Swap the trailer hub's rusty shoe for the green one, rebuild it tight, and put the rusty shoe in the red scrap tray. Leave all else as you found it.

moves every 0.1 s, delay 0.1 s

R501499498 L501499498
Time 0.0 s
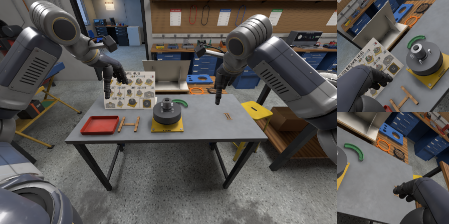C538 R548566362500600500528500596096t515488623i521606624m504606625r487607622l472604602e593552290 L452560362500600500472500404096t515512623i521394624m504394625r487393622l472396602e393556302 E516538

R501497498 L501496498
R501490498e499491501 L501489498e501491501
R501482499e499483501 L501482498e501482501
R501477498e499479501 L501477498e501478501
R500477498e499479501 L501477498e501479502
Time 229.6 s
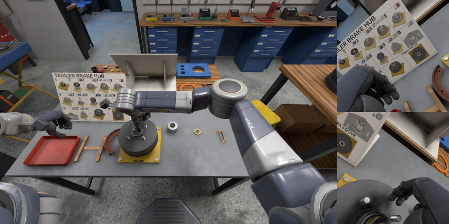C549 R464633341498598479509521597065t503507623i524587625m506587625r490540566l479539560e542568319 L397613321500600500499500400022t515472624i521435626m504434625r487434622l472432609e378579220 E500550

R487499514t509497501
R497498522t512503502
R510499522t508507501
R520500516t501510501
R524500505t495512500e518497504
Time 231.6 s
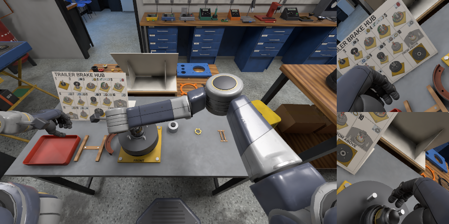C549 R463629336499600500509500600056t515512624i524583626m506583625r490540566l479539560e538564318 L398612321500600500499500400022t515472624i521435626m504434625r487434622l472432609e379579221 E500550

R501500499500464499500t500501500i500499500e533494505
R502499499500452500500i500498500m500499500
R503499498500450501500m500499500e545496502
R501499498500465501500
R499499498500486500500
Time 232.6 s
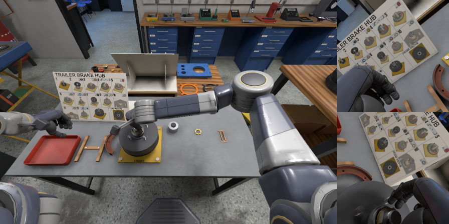C549 R463630335501600500437501578050t515514624i524579626m506580625r490540566l478539560e557563320 L398613321500600500499500400022t515472624i521435626m504434625r487434622l472432609e379579221 E500550

Rt500504500i500495500m500495500
R501500499t500504500i500495500m500495500
Ri500495500m500495500
Rt500503500i500494500m500495500
Rt500504500i500494500m500495500
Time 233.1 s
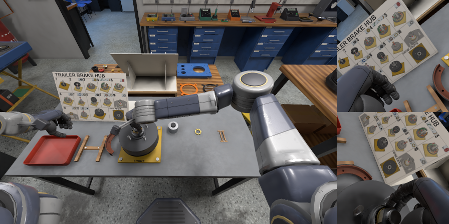C549 R463631335501600500437501578036t515521624i524571626m506571625r490540566l478539560e557563320 L398613321500600500499500400022t515472624i521435626m504434625r487434622l472432609e379579221 E500550

Ri500499500m500495500
Rt500502500i500497499m500498499
Rt501518496i498489497m500492497r500500498l501500498
Rt502530490i498483495m500486494r500500497
Rr500500497l501500497
R501499499500509500500t502530490i498483495m500483493r500500497l501500497
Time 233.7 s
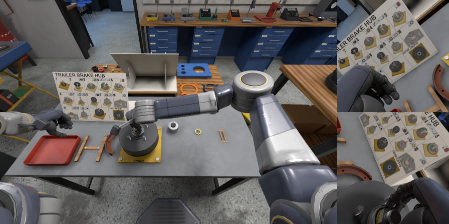C549 R463631335501600500437501578030t516524624i524568625m506569625r490540564l479539558e557563320 L398613321500600500499500400022t515472624i521435626m504434625r487434622l472432609e379579221 E500550

R501499499500523500500t502532489i497482495m499482493r500500497
R501499499500530500500t504534487i497481494m499480492r500500497l500500498e474499500
R502499500500532499500t508538484i496480493m498478490r500500497l500500498
R504499500500532499500t512539484m499477490l500500498
R504499500501532499500t513536486i496484494m499479491r500500498
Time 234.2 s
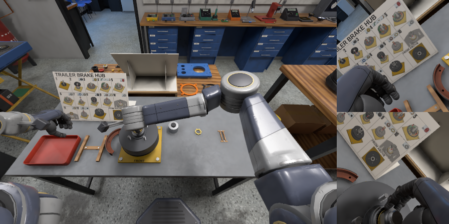C549 R463630335500600499473501596027t508525623i525565625m507570626r490540560l479539555e547563319 L398613321500600500499500400022t515472624i521435626m504434625r487434622l472432609e379579221 E500550

R505499499500523499500t507517496i498493498m500490497r500500499e476502496
R505499499500510499500t501499500i500501500m499500500r500500501l500500501
Rt501497500i500502500m499501500
R505499499500502499500t501496500i499503500m499502500
Rt500496500i499503500m499503500
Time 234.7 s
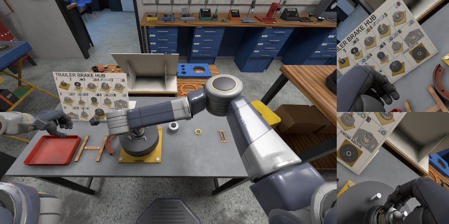C550 R463631335500600500504500600031t508523623i527567625m507572626r491540560l479539554e539565318 L398613321500600500499500400022t515472624i521435626m504434625r487434622l472432609e379579221 E500550

Rt502492500i498509499m499509499r500500502l500500502
Rt505492501i499512499m500508499l500500503
Rt505495501i498510500m500504500r500500502l500500503
Rt504498501i499503500r500500502l500500503
Ri499499500m500499500
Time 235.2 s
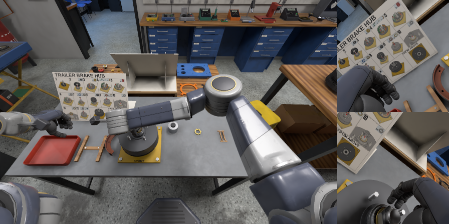C549 R463631335501600500506500600052t512514624i525581625m507580625r491540562l478539557e538565318 L398613321500600500499500400022t515472624i521435626m504434625r487434622l472432609e379579221 E500550

R502493499t502500500r500500502
R502483499r499500502
R501478499
R501478499r500500502l501500501
R501484499
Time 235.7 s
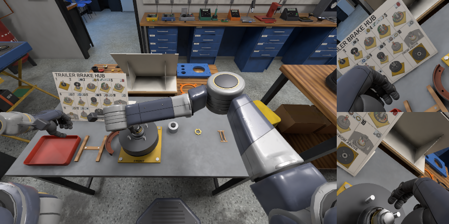C549 R463625335501600500506500600051t515514624i524580625m507579625r490540565l478539559e538562318 L398613321500600500499500400022t515472624i521435626m504434625r487434622l472432609e379579221 E500550

hold
hold
R501501499500496501500t500499500m500501500e504498501
R501504499500491501500e507497501
R501506499500487500500
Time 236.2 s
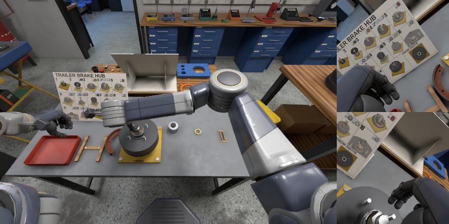C550 R463622335501600500503500600051t515514624i524580625m507580625r490540566l479539560e540561319 L398614321500600500499500400022t515472624i521435626m504434625r487434622l472432609e379580221 E500550

R502507499500483500500
R501507500500482501500
R502509500500483501500
R502506499500486501500
R501505498500489501500
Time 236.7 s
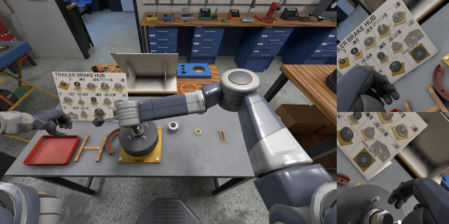C549 R463625336500600500473500596052t515513624i524580625m507580625r490540566l479539560e548562320 L398613321500600500499500400022t515472624i521435626m504434625r487434622l472432609e379579221 E500550

R501509499e505504500
R501513499500498500500e501504500
R501509499
hold
hold
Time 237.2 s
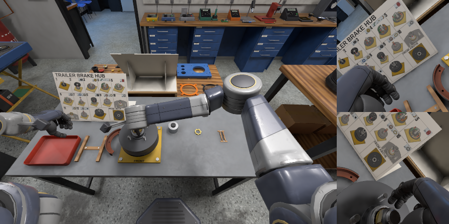C549 R463631336500600500462500593052t515513624i524580625m507580625r490540566l479539560e551564320 L398614321500600500499500400022t515472624i521435626m504434625r487434622l472432609e379579221 E500550

Rt500504500i500496500m500496500
Rt500505500i500495500m500495500
Rt500505500m500495500
Rt500504500i500496500m500495500
Rt500504500i500496500m500495500
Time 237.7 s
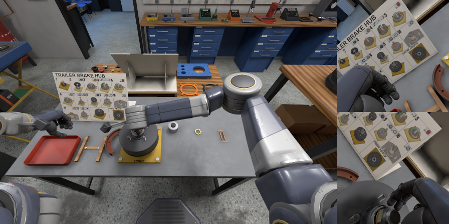C549 R463631336500600500463500593042t515518624i524575625m507575625r490540566l479539560e551564320 L398614321500600500499500400022t515472624i521435626m504434625r487434622l472432609e379579221 E500550

Rt500504500i500496500m500495500
Rt500504500i500496500m500495500
Rt500499500i500496500m500495500
Ri500499500m500497500
Rt501516497i499494499m499493498r500501498l500500499
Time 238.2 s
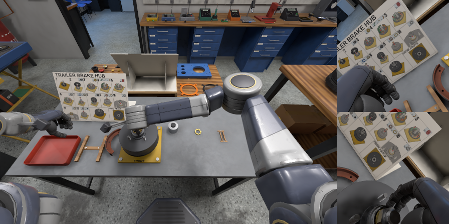C549 R463631336500600500463500593035t515520625i524570625m507569626r490540566l479539560e551564320 L398614321500600500499500400022t515472624i521435626m504434625r487434622l472432609e379579221 E500550

Rt503533490i498488497m499487494r500500497l500500497
Rt503534488i498486496m499485493
R501499499500503500500t502529491i499488497m500486494r500500497l501500497
R501499500500514500500t502530490i498486496m500483493r500500497l501501497
R501499500500526500500t503531490i498485496m500482493e476503498
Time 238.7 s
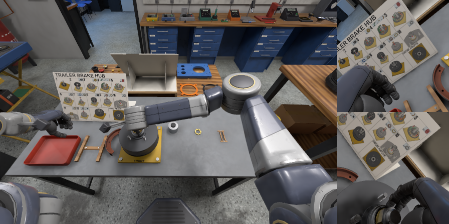C549 R463631336500600500472500596030t513524624i524568625m506569626r491540562l479539556e548565320 L398613321500600500499500400022t515472624i521435626m504434625r487434622l472432609e379579221 E500550

R501499500500531500500t505535487i497484495m499480492r500500497l500500498
R502499500500532500500t509538484i497483494m499478490l500500498e470503495
R504499499500532500500t513540483i497483494m498476489r499500497l500500498
R506499499500531499500t513531490i497488497m498481493
R507499499499520499500t507510499i498497499m499493498r500500501l500500501
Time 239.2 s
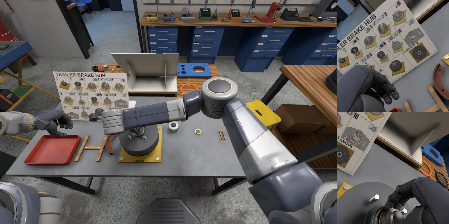C550 R462631335498600501523500597026t503526622i525564624m507570626r490540558l479540553e536567317 L398614321500600500499500400022t515472624i521435626m504434625r487434622l472432609e380579220 E500550

R508499498t505498501i499504501m500499500
R508499497500504499500t506497501i499505500m499501500
Rt503497500i500504500m499502499
Rt500496500i500504500m500503500
Rt504491500i500511500m500508499r500500502l500500502
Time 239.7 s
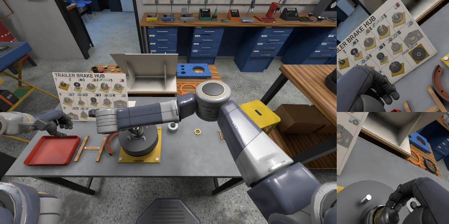C549 R463631336500600500535500594034t507522623i525570625m507573626r491540560l479540554e531568316 L398613321499600500499500400022t515472624i521435626m504434625r487434622l472432609e378579221 E500550

Rt506492501i499509501r500501503l501499503
Rt506495501r500500504
R502499499t504499501i499501500m499501500r499501503l500499502
R503497499r499500502l500500502
R502490499r500500502
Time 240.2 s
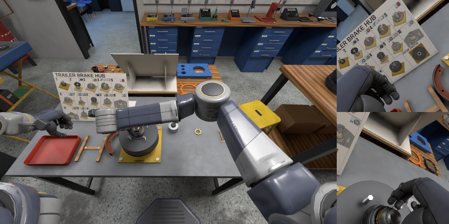C549 R463631335500600500535500594051t514514625i524579625m507580625r490540564l479539557e531568316 L398613321500600500499500400022t515472624i521435626m504434625r487434622l472432609e379579221 E500550

R501482499t501500500r500500502e501487501
R500478499l500500501
R501478499
R501486499
hold
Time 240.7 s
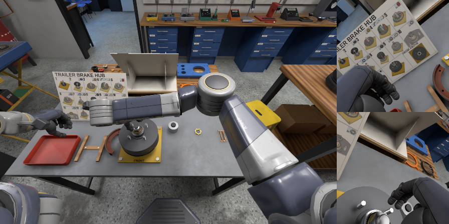C549 R463620336500600500535500594050t515514625i524579625m506580625r490540566l478539559e532562317 L398613321500600500499500400022t515472624i521435626m504434625r487434622l472432609e379579221 E500550

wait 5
R502500499
hold
hold
hold
R501499498t500499500i500502501m500499500
Rt500494501i498508502m499490497
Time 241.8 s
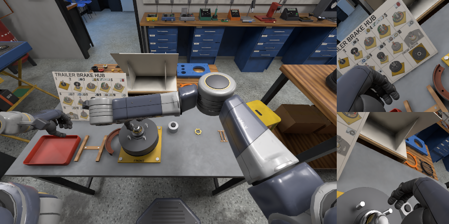C549 R463620336500600500535500594050t515514625i524579625m506580625r490540566l478539559e532562317 L398613321500600500499500400022t515472624i521435626m504434625r487434622l472432609e379579221 E500550

Rt500485501i495517501m499472479
Rt500478499i494521498m500467460
Rt501481497i494517496m501479461
Ri496509497m501492475
Rm501499489
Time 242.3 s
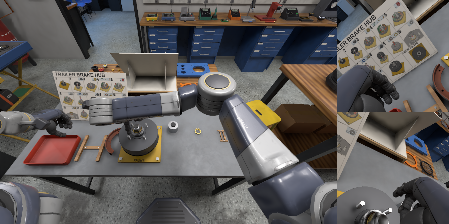C549 R463620335500600500535500594068t515491624i516604624m506545583r490540566l478539559e532562317 L398613321500600500499500400022t515472624i521435626m504434625r487434622l472432609e379579221 E500550

Rm500499494
Rt500499500m500500496
hold
hold
hold
R512500501500497500500t500505501i500496501
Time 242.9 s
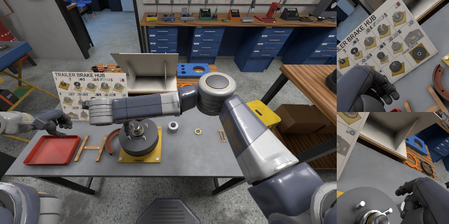C549 R463620335500600500535500594072t515488623i515605624m506544574r490540566l478539559e532562317 L398613321500600500499500400022t515472624i521435626m504434625r487434622l472432609e379579221 E500550

R524501504500494500500t500515502i500484501
R536502507500491500500t500516499i500482496e541497508
R544504509500488500500t500513495i500486492e553497507
R548507510500487500500t500510489i501489484e557500502
R547511509500487500500t501510484i500496492e559501498
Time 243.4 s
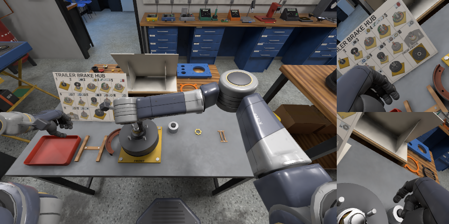C549 R478622339500600500522500598045t515505622i515586620m506544574r490540566l478539559e550562320 L398614321500600500499500400022t515472624i521435626m504434625r487434622l472432609e379579221 E500550

R546515509500487500500t499505491i500496493e558502493
R545518509499487500500t499503496i499500500e556502488
R543521509499487500500t499505500i500494498m500500499r500500499l500500499e553504483 Le499500501
R543523509500487500500t501502498i501499498m500500501r500499500l501500500e550505480 Le499498501
R543524508501487501500t501504500i501495498m500500499r500500499l501500500e546506476
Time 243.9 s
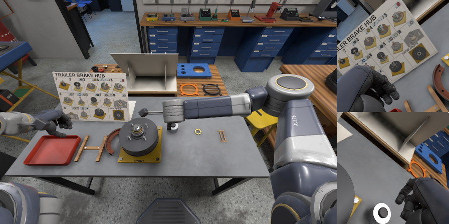C549 R505632345500600499494501600029t515516610i516577610m506544574r490540566l478539559e586563312 L398613321500600500499500400022t515472624i521435626m504434625r487434622l472432609e379579221 E500550

R542524508500487501500t501510497i502490496m500500497r500500497l501501498e543504474
R542524508500488500500t500499498i500502499m500500501r500500501l500500501e537502474
R542524509500488500500i499506500m500500501r500500501l500500501e531500475
R542524509500487500500m500500502e527497476
R542525509501487500500t500497500e520494480
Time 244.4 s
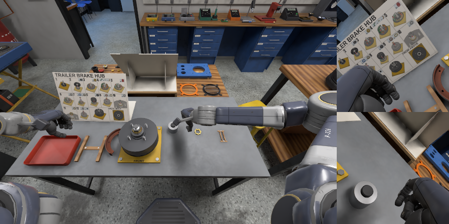C549 R526645349500600499472501596026t516518607i516576607m506544574r490540566l479539559e603565300 L398613321500600500499500400022t515472624i521435626m504434625r487434622l472432609e378579221 E500550

R539527508501489501500
R533529507500490501500
R521528504500493500500
R509522501
R502513499
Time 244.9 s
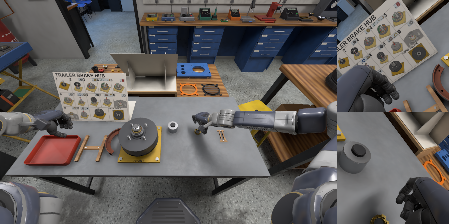C549 R544661354500600500453500588030t516516607i516578607m506544574r490540566l479539559e609564294 L398614321500600500499500400022t515472624i521435626m504434625r487434622l472432609e378579221 E500550

hold
hold
hold
hold
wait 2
R499499500
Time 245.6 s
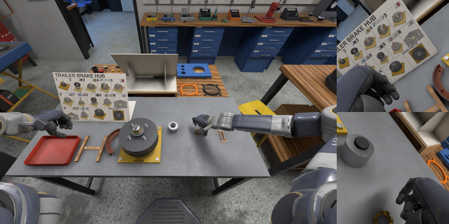C549 R545665354500600500453500588030t516516607i516578607m506544574r490540566l479539559e609567294 L398614321500600500499500400022t515472624i521435626m504434625r487434622l472432609e378579220 E500550

hold
hold
hold
R502506499
R502513499
R502516499
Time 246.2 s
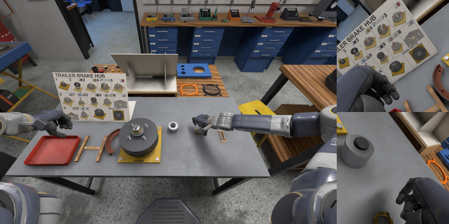C549 R545667354500600500453500588030t516516607i516578607m506544574r490540566l479539559e609570294 L398614321500600500499500400022t515472624i521435626m504434625r487434622l472432609e378579221 E500550

R502515499
R501513499
R501511499
R500506499
hold
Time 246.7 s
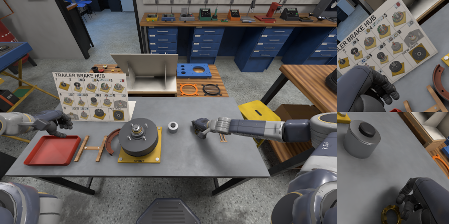C549 R545674354500600500453500588030t516516607i516578607m506544574r490540566l479539559e608576293 L398614321500600500499500400022t515472624i521435626m504434625r487434622l472432609e378579221 E500550

Rt501505499i501495500
hold
Ri500495500
Rt500503500i500495500
Ri500496501
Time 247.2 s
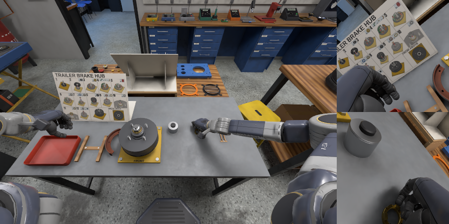C549 R545674354500600500453500588024t517520606i517574607m506544574r490540566l479539559e608576293 L398614321500600500499500400022t515472624i521435626m504434625r487434622l472432609e378579221 E500550

Ri501496501
Rt500499500i500499500
Rt500502499i501497498m500500498r500500498l500500498
Rt500505499i501495498m500500497r500500497
Rm500500497r500500497l501500497
R501498499t500506499i500494499m500500497r500500497
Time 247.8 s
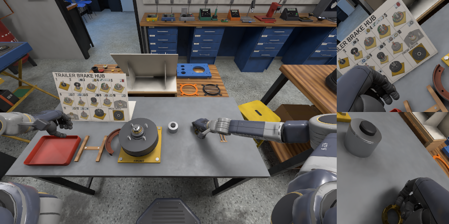C549 R545674354500600500453500588021t517521606i517570607m506544573r490540564l479539558e608576293 L398614321500600500499500400022t515472624i521435626m504434625r487434622l472432609e378579220 E500550

R501494499m500500497r500500497l501501497
R500488499t501506498i501494498m500500497r500500497
R500484500i501493498m500500497r500500497l500500498e500485503
R501482499m500500497r500501497l500500498e500483503
R501482499e500481503
